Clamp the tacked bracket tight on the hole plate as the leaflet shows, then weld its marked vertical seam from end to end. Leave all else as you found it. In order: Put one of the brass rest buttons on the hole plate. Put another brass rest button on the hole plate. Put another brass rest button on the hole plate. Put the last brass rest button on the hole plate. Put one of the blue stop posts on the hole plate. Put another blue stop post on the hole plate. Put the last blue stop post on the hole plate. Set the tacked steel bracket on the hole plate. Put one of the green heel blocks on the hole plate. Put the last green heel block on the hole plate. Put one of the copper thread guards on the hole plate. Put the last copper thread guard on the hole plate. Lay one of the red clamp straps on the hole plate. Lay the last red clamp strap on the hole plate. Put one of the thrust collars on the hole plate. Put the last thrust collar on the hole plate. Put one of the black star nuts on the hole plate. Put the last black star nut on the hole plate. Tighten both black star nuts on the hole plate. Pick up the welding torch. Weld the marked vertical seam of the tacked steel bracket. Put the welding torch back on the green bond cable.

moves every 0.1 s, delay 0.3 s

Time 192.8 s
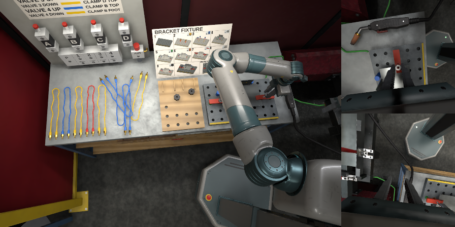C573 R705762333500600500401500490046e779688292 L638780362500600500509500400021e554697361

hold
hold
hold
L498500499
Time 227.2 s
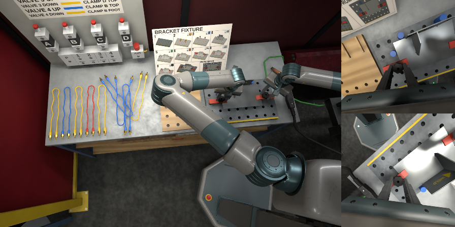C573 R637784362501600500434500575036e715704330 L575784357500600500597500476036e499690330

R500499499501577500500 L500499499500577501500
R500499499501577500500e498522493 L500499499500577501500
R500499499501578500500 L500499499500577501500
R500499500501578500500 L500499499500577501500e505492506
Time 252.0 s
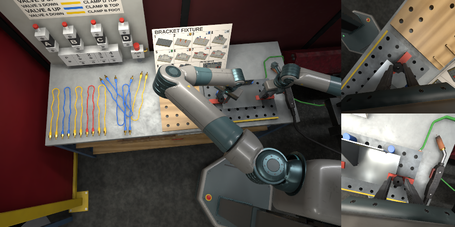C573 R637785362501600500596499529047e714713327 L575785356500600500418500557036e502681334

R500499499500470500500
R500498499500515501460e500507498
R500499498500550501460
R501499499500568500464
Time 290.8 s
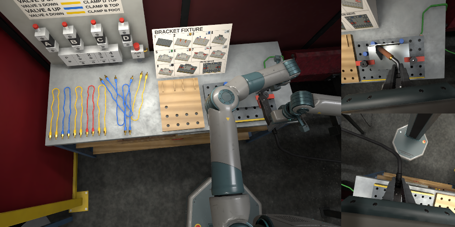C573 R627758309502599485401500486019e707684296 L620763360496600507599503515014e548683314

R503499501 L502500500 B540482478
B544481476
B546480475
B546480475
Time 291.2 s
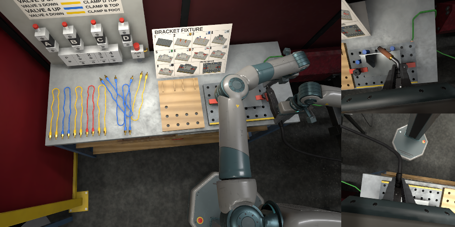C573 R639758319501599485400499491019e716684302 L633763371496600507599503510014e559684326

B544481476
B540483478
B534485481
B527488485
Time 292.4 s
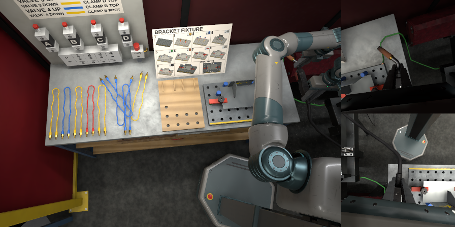C573 R675757345499599485400500504019e752684319 L677763397497600507600503498014e599683365

hold
R500505498501500499500 L498503498501501499500
R502514497502499499500 L499509497503500499500
R506526497504497498500 L500519497504498499500
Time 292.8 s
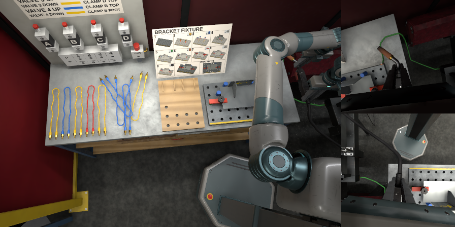C573 R676758346499599485400499504019e752684319 L677764398497600507600503498014e599683365

R509536497505496498500 L501526497506497498500
R511545497507495498500 L501533497507496498500
R511553497508495498500 L500538497509496498500
R510557496508495498500 L499543496508496498500
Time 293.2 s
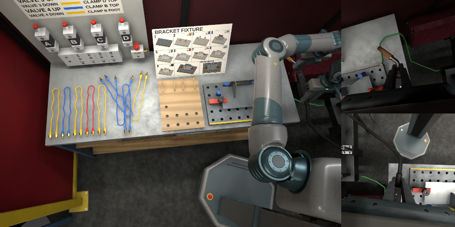C573 R677763345500599488400500502019e753686319 L677767397498599510600502500014e598685365

R509558497506496498500 L499546496507497498500
R507554497504497498500 L500546496
R504548497 L500544497
R503539497 L500538497
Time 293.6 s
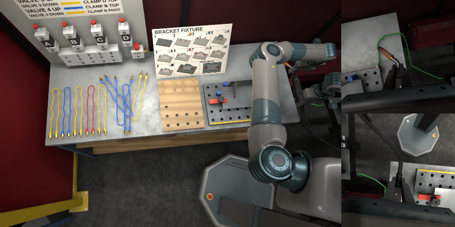C573 R681783345503600497400503495019e755697315 L678782397499598520600500507014e598693364

R501532498 L500531498
R501523498 L499523498
R500517498 L499517498
R500512499 L499512499
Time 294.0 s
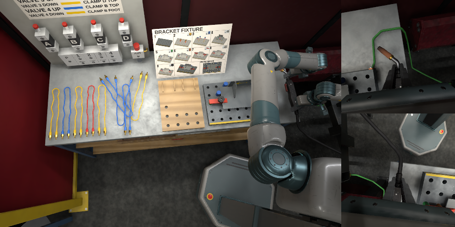C573 R682796344504600499400503494019e755704314 L678794396499598521600499508014e599700362

R500509499 L499509499
R500505499
R500502499
hold
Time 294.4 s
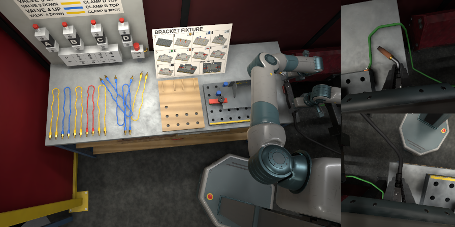C573 R682802344504600499400504494019e754708313 L678800396500598521600499508014e601705361

hold
R500501499501500501527 L498499499501500500526
hold
L499499499
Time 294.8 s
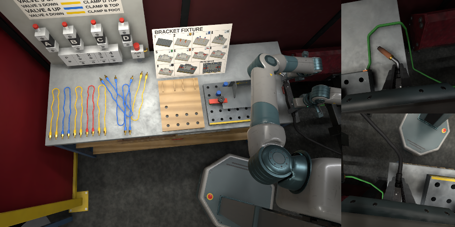C573 R682803344504600499400504494019e753709313 L678801396500598521600499508014e601706361

R499500499500500500500
R498495499500500499503 L499494500500500500504
R498485499 L499484500
R497473499501500500503 L497472501500500500504
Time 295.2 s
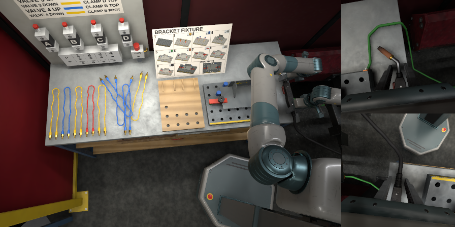C573 R682803344503600500400503494046e754709312 L678801396499598522600499508040e601706361

R496462500503499501500 L493463502
R493454500507499501505 L488456504500500500507e487471509
R489447501512498502500 L481451508e479469509
R487444502515498502504 L476450510500500500505e476468509
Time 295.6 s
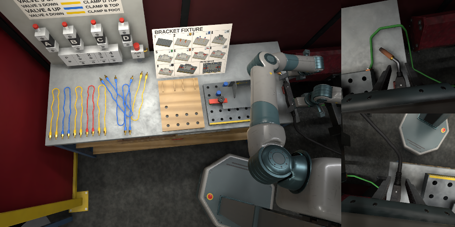C573 R682798344503600501400503494052e754707313 L677797396499598522600499508048e600704361

R487446502516498502500 L474452510
R488452502514498502500 L476457509500500500503
R490459502512499502500 L480464508
R492468501509499502503 L485472506
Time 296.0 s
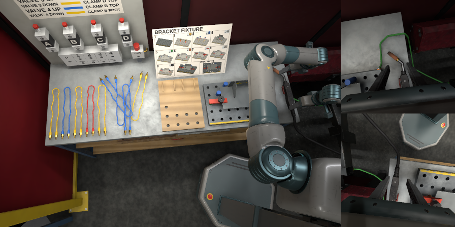C573 R679782345501599513400502492061e757699313 L672782399500598522600498508060e594694364

R494477501507499501500 L489480504
R496485500 L493487502
hold
R499496499501500500500
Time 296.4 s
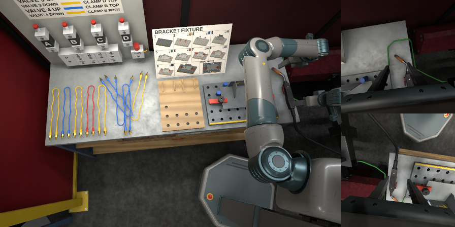C573 R676770346499597526400501491064e759693314 L666771402500597522600498508063e586687366

R499498499
hold
hold
hold
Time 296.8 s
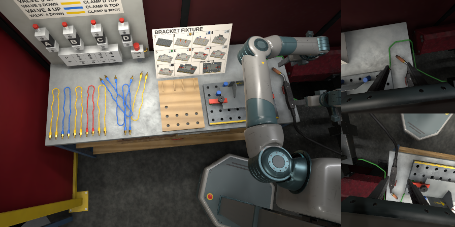C573 R675767346499596528400501491064e759692314 L665769402500598522600499508063e584685366

hold
L501499499
hold
hold
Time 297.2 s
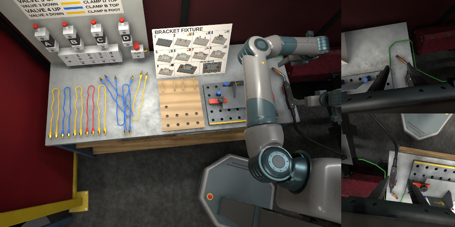C573 R675767346498596528400501491064e759692314 L665769402500598522600499508063e584685366

hold
hold
hold
hold
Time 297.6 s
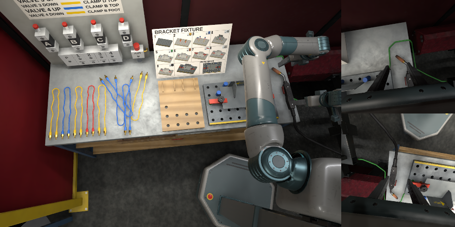C573 R675767346498596528400501491064e759692314 L665769402500598522600499508063e585685366

hold
hold
hold
hold
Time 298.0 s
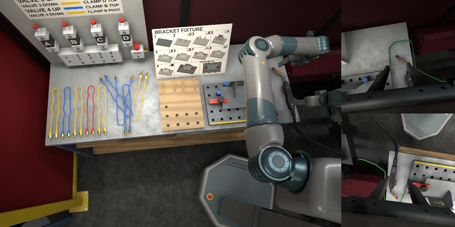C573 R675767346498596528400501491064e759692314 L665769402500598522600499508063e585685366

hold
hold
hold
hold
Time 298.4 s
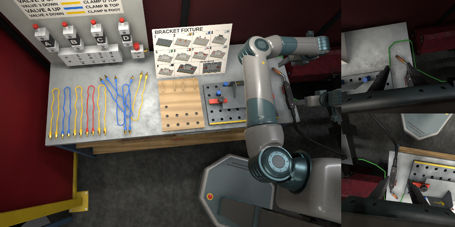C573 R675767346498596528400501491064e759692314 L665769402500598522600499508063e585685366

hold
hold
hold
hold
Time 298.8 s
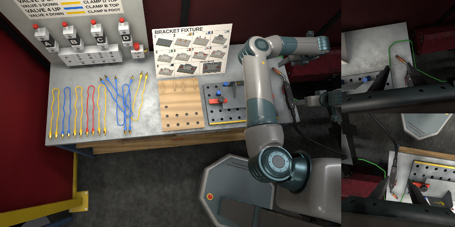C573 R675767346498596528400501491064e759692314 L665769402500598522600499508063e585685366

done
